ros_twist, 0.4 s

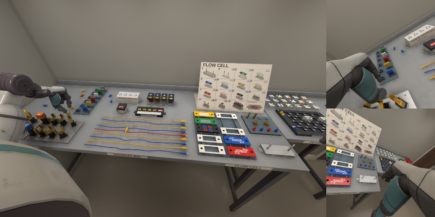R 629 -230 222, 0 0 -100, 100 0 0, 119, tips 21 -14 152, 30 130 154, 6 130 155. L 326 801 109, 4 2 -100, -79 -61 -5, 10, tips 22 -37 153, 23 -80 155, 8 -55 93. Base. Head 36 40. Camera 198 50 560, 62 45 -64, 59 -81 0

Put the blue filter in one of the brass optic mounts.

right_twist: {linear: {x: 0.000, y: 0.000, z: 0.000}, angular: {x: 0.00, y: 0.00, z: 0.00}}
right_gripper: {position: 0.119}
right_thumb: {thumb_x: 0.000, thumb_y: 0.000, thumb_z: 0.000}
right_index: {index_x: 0.000, index_y: 0.000, index_z: 0.000}
right_middle: {middle_x: 0.000, middle_y: 0.000, middle_z: 0.000}
left_twist: {linear: {x: 0.172, y: 0.045, z: -0.039}, angular: {x: 0.05, y: -0.05, z: 0.09}}
left_gripper: {position: 0.005}
left_thumb: {thumb_x: 0.000, thumb_y: -0.008, thumb_z: -0.001}
left_index: {index_x: 0.001, index_y: 0.005, index_z: -0.001}
left_middle: {middle_x: 0.000, middle_y: 0.002, middle_z: 0.000}
cmd_vel: {linear: {x: 0.000, y: 0.000}, angular: {z: 0.000}}
head: {pan: 0.00, tilt: 0.00}
